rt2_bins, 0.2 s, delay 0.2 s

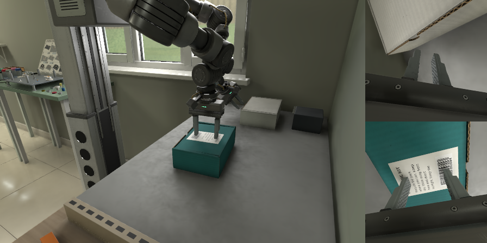R 451 -83 888, 0 1 -100, -100 6 0, 62. L 513 350 859, 52 46 -72, -55 -46 -69, 22. Base. Camera 625 -751 1224, -34 86 -39, 94 35 -3

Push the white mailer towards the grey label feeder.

0 128 128 127 128 128 128 111 137 127 127 128 127 128 204 128 128 128
